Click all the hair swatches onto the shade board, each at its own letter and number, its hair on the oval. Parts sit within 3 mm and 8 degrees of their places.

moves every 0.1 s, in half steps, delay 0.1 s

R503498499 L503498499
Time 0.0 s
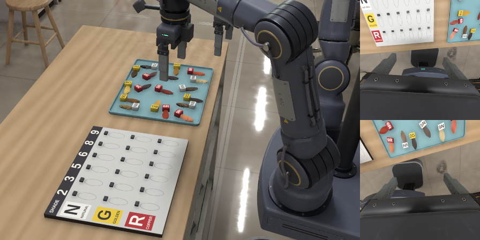C536 R543673581500600500536500593110e620597577 L505652508500600500536500593110e556596450

B500500503
B500500510
B500499519
L501500498 B500499529
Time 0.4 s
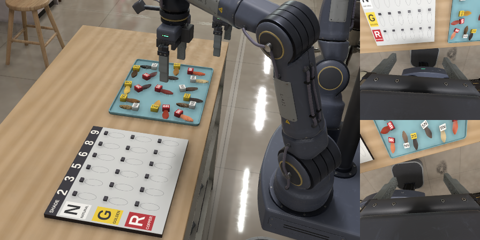C536 R541673579500600500533500594110e618597577 L504652505500600500533500594110e558596448

B500499539
B500499547
B500498556
B500498563
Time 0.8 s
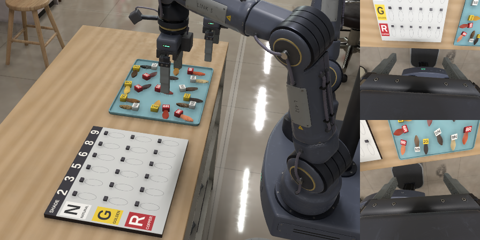C536 R531673568500600500520500598110e606597577 L504652490500600500520500598110e565596441

B499498568
B499498573
B500498578
B500498580
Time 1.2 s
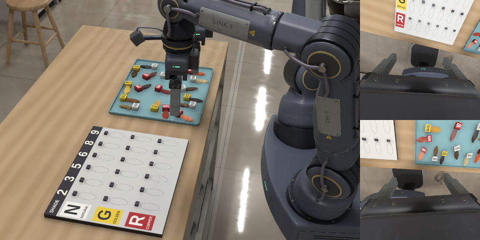C536 R518673550500600500498500600110e590597574 L508652468500600500499500600110e578596433

B500498583
B500498583
B500498582
B500498579
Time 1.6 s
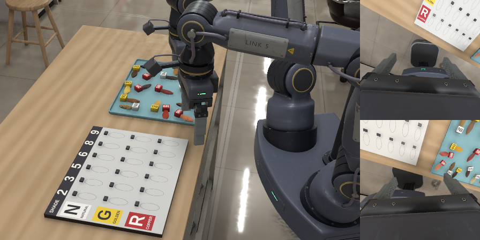C536 R508673525500600500474500597110e572597567 L518652443500600500474500597110e595596426

B500498577
B500498571
B499498566
B499498558
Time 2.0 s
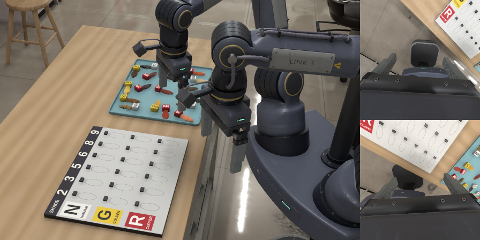C536 R504673502500600500454500589110e558597556 L532652425500600500454500589110e610596424

B500499551
B500499544
B500499534
B500499525
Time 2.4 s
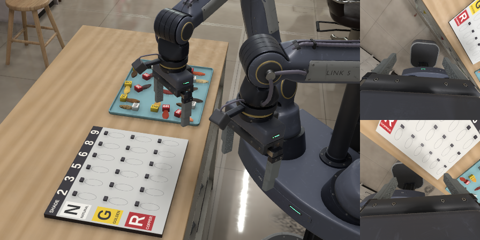C536 R505673488500600500443500582110e551597549 L542652415500600500443500582110e620596425

B500500514
hold
hold
hold
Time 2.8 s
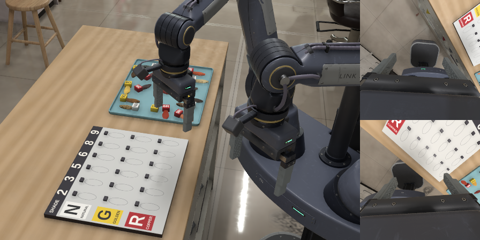C536 R505673485500600500441500581110e549597547 L545652413500600500441500581110e622596425

hold
R499498510500498500460
R494498523500494500460
R487500546500490500460
R478504566500484500500
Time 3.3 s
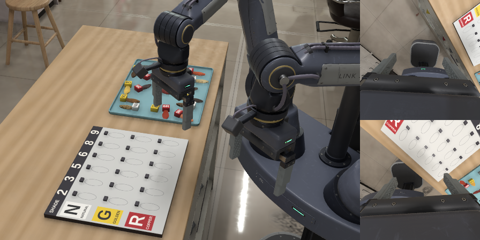C536 R504673488500600500438500579110e551597549 L545652413500600500441500581110e622596425

R468516590500478500500
R463528606499474502460
R459542615499472502460
R460556619502470501466
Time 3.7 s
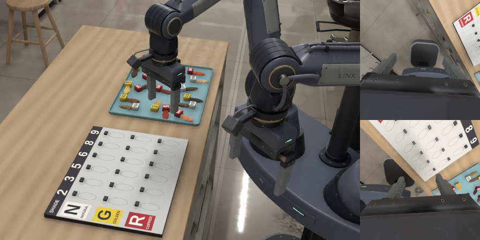C536 R496678508500600499426501568059e557597554 L545652413500600500441500581110e622596425

R458566621502470501500
R459572617502470501500
R459578621500468500500
R461578618499470502500
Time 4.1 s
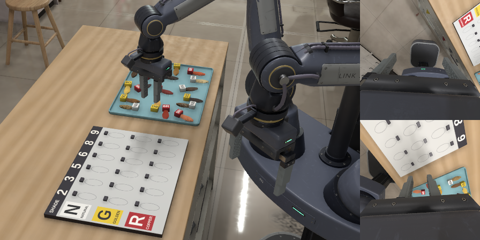C536 R487692534501600500413501550032e552597552 L544652413500600500441500581110e622596425

R458576619501470503500
R461568609501472503500
R466560594502476501500
R473552575502480501500
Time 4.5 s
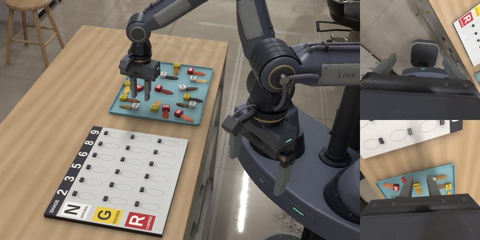C536 R479708558500600500405500531032e538602551 L544652413500600500441500581110e622596425

R481536551499486502500
R490524530499490502500
R496510511
hold
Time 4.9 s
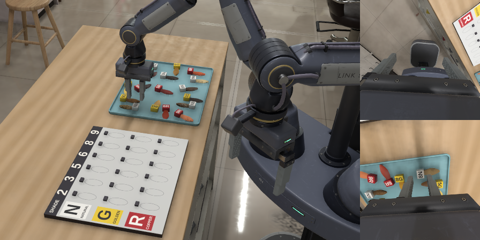C536 R475716568500600499402500521032e531606552 L544652413500600500441500581110e622596425

hold
hold
R504498501
hold
R503504499
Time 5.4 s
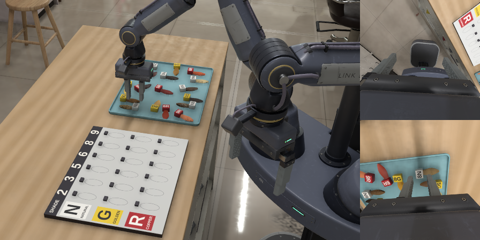C536 R475716569500600500402500521032e532606552 L544652413500600500441500581110e622596425

R503516497
R504526499
R504528499
R503522499
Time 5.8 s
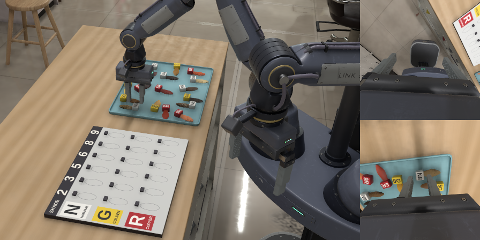C536 R475720568500600500402500521032e529608552 L544652413500600500441500581110e622596425

R503516499
R504508501
R502502501
hold
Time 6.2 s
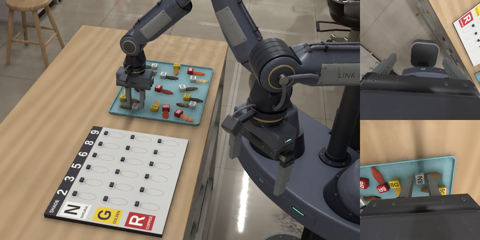C536 R475724568500600500402500521032e527609552 L544652413500600500441500581110e622596425

R503498499
R503498499500500500468
hold
hold
hold
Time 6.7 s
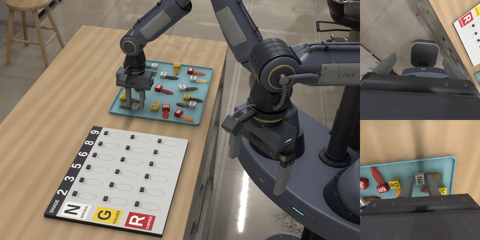C536 R475724568500600500402500521024e527609552 L544652413500600500441500581110e622596425

hold
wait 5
R504496499
hold
R504496499
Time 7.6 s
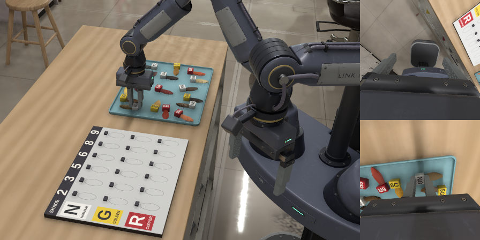C536 R475724568500600500402500521019e527608552 L544652413500600500441500581110e622596425

hold
hold
R502482501
R503464499
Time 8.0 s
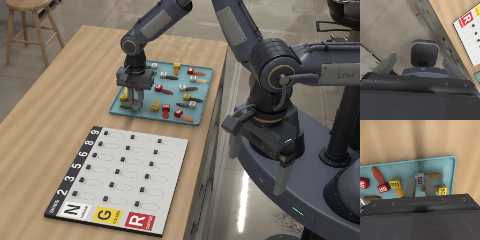C536 R475722568500600500402500521019e528608552 L544652413500600500441500581110e622596425

R501456496500506500500
R499460491500514500500
R495464484500528500500
R491464476500544500500
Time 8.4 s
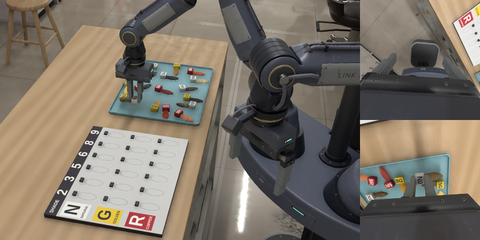C536 R475714566500600500405500532019e533605551 L544652413500600500441500581110e622596425

R488470466500558500500
R484476461500570500500
R483482456500578500500
R483488456500578500500
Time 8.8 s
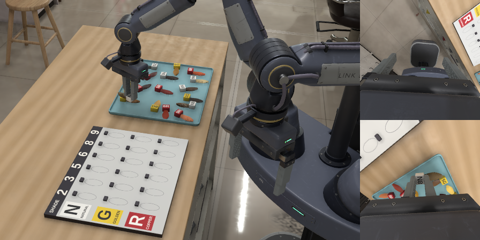C536 R471709558500600500431500573019e533604548 L544652413500600500441500581110e622596425

R484492454500580500500
R484496454500582500500
R481498456500582500500
R481500456500582500500
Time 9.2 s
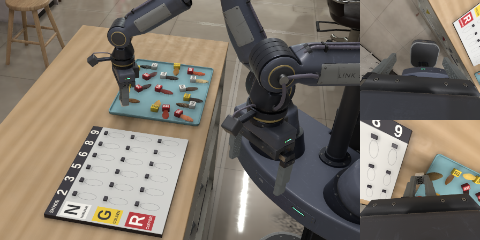C536 R467708549500600500484500599019e530604542 L544652413500600500441500581110e622596425

R483498456500580500500
R483498456499580502500
R483498456499580502500
R483498456500580500500
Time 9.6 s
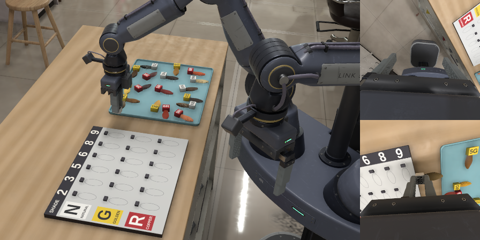C536 R463708539500600500542500591019e527605535 L544652413500600500441500581110e622596425

R483498456500580500500
R483498456500580500500e485510449
R483498456500580500500
R484500454500578500500
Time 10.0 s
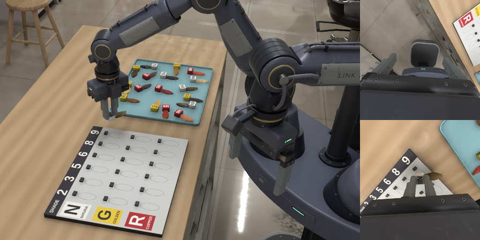C536 R458708530500600500586500552019e524607525 L544652413500600500441500581110e622596425

R483504456499578502500
R484508459499576502500
R487514464500566500500
R491520472500552500500
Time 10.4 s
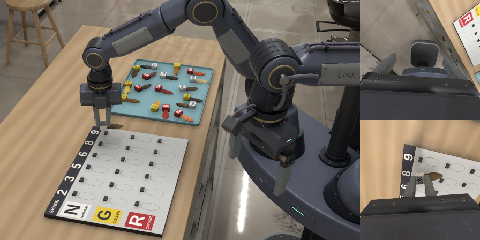C536 R455710521500600500600500500019e522611515 L544652413500600500441500581110e622596425

R493524483500536500500
R497524491500522500500
R499518496
R503512499
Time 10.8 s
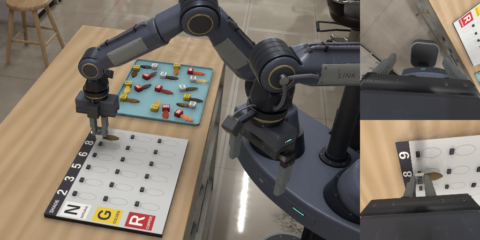C536 R453715518500600500598500481019e519615511 L544652413500600500441500581110e622596425

R502504501499500502500
R502500501
R502498501500500500500
hold
R502500501
R503508499
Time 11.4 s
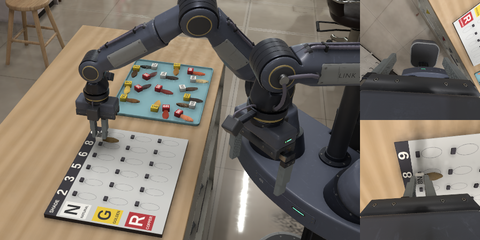C536 R453716518500600500598500481019e519615511 L544652413500600500441500581110e622596425

R501516498
R500518500
R502516501
R503516499
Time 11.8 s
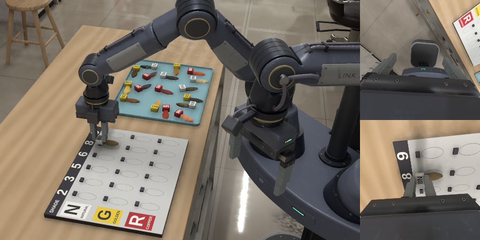C536 R453720518500600500598500481019e517617510 L544652413500600500441500581110e622596425

R503518499
R503518499
R503524499
R503526499
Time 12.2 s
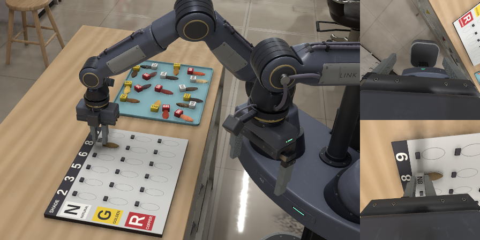C536 R453721518500600500598501481019e516617510 L545652413500600500441500581110e622596425

hold
R503524499
hold
R503522499
R503510499
R503498499
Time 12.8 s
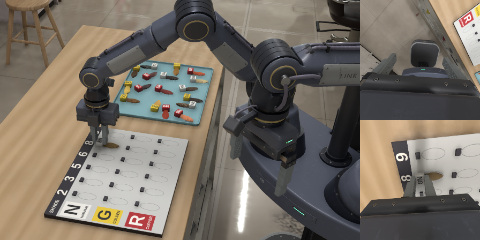C536 R453721518500600500598500481019e516617510 L545652413500600500441500581110e622596425

R503494499
hold
hold
hold
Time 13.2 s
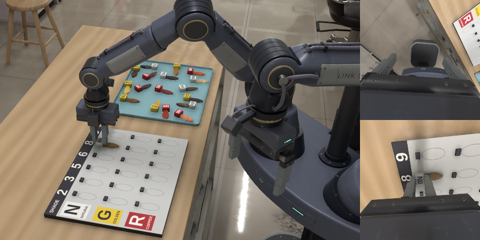C536 R453721518500600500598500481019e517617510 L544652413500600500441500581110e622596425

R503494499500500500513
hold
hold
hold
hold
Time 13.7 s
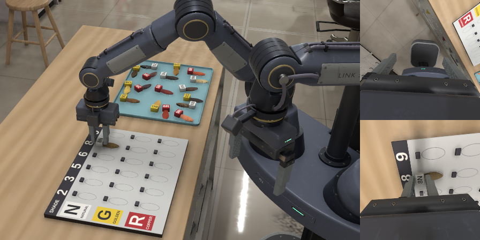C536 R453721518500600500598500481032e517617510 L545652413500600500441500581110e622596425

hold
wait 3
R502488501500500500504
R504476501
R511470506500496500500
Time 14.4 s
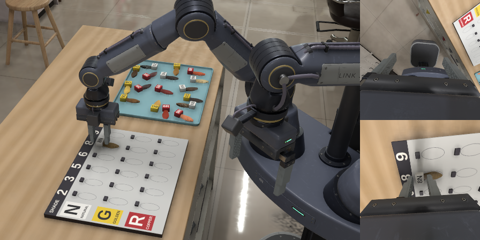C536 R453719518500600500598500481032e518616510 L544652413500600500441500581110e622596425

R521472513500490500500
R536476525500478500500
R554478539500468500500
R575480554500458500500
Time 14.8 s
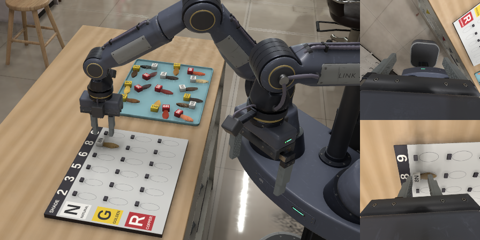C536 R459714522500600500600500493036e524609516 L544652413500600500441500581110e622596425

R586482565500450500500
R595486570500442500500
R600492572500440500500
R600498573501442498500
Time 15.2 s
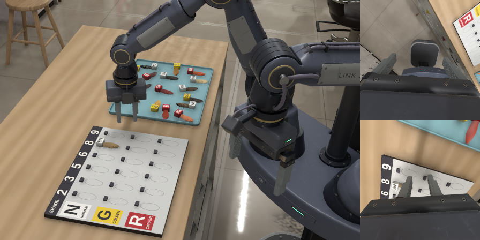C536 R477711536499600500595501531036e538599533 L545652413500600500441500581110e622596425

R598504573501442498500
R596510572501442498500
R595514570500444500500
R580514558502454501500
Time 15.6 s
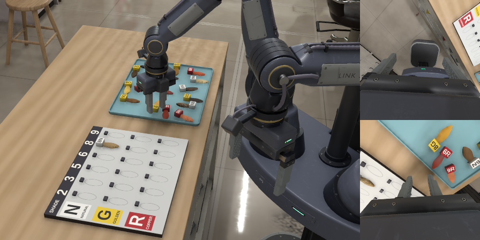C536 R497712551500600500573500568036e553597551 L545652413500600500441500581110e622596425

R563514544503464499500
R544512532501474498500
R527508520500484500500
R514502509
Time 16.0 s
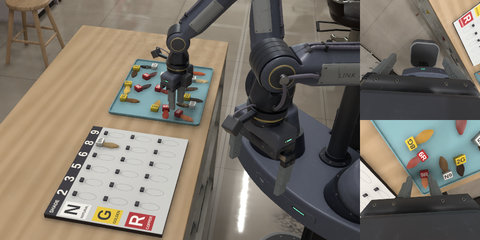C536 R509715560500600500555500584036e560597558 L544652413500600500441500581110e622596425

hold
R502498501501500498500
hold
hold
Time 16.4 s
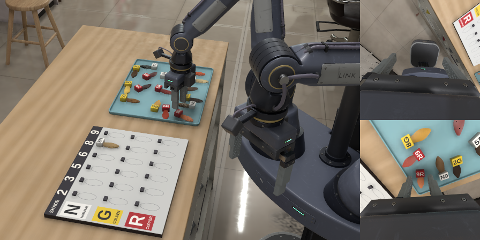C536 R510716561500600500553500585036e560597558 L544652413500600500441500581110e622596425

hold
hold
R502500501
R501500503
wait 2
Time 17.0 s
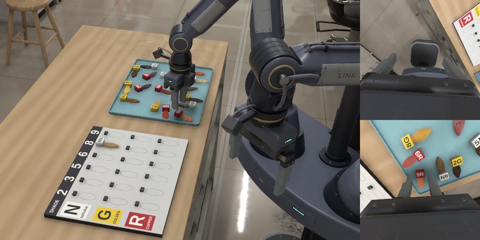C536 R510716561500600500553500585036e560597557 L544652413500600500441500581110e622596425

hold
R503512499500502500500
R504526499500504500500
R504530499
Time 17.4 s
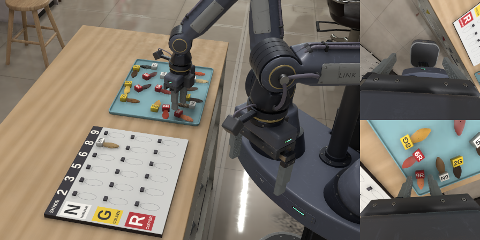C536 R510719561501600500554500584036e556597554 L545652413500600500441500581110e622596425

R502528501
R502520501
R502512501
R504506501499502502500
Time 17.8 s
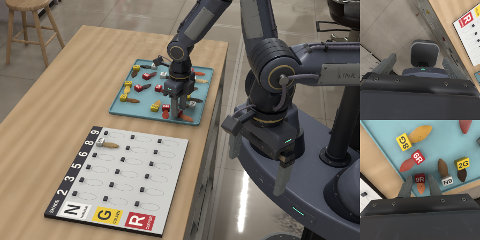C536 R510723561501600500555500584036e548597548 L544652413500600500441500581110e622596425

hold
R503498499
R501498498500500500464
hold
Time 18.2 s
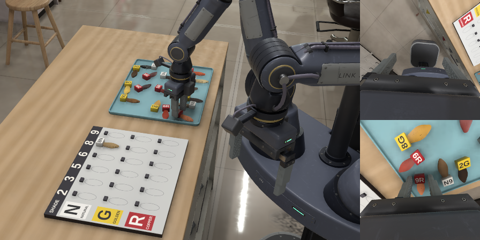C536 R510724561500600500555500583036e548597548 L544652413500600500441500581110e622596425

R502498501
hold
hold
hold
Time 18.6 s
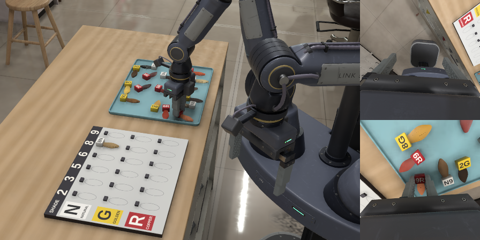C536 R510724561500600500555500583023e548597548 L544652413500600500441500581110e622596425

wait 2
R502482501
R501464498500498500500
R499458491500496500500
R497462482500494500500
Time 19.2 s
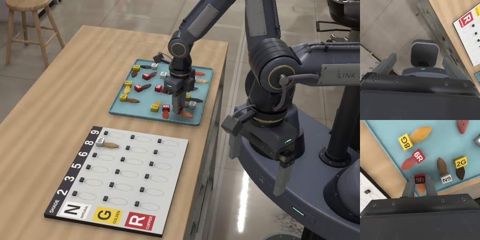C536 R510718560500600500554500584023e557597555 L545652413500600500441500581110e622596425

R489464465500490500500e540508543
R480466445500484500500
R474470426500478500500
R468476411500474500500
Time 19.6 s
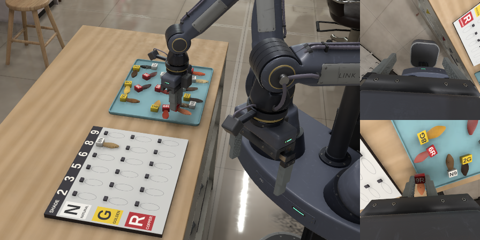C536 R506711549500600500544500590023e561598560 L545652413500600500441500581110e622596425

R468488407500472500500
R468498407500472500500
R472512419497476501500
R477520435497480501500
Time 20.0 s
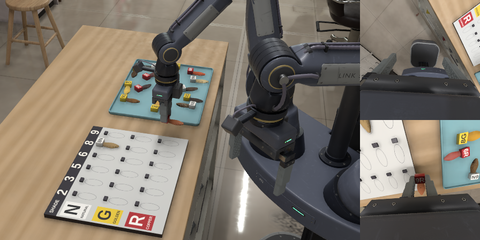C536 R499711530500600501526499597023e551596546 L544652413500600500441500581110e622596425

R486524460499486502500
R492524474500492500500
R497518489
R501512498
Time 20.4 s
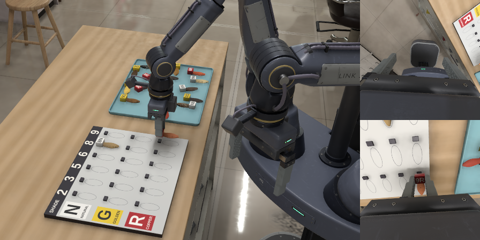C536 R496716523501600501519499598023e544597538 L544652413500600500441500581110e622596425

hold
hold
hold
R502508501
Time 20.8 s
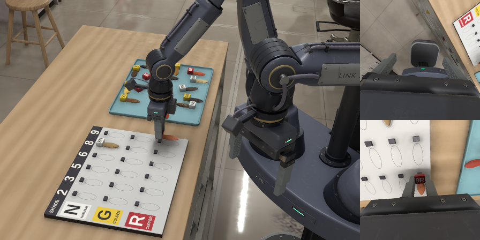C536 R496717523500600500519500598023e544597537 L545652413500600500441500581110e622596425

R500516500
R500518500
R502516501
R504516501
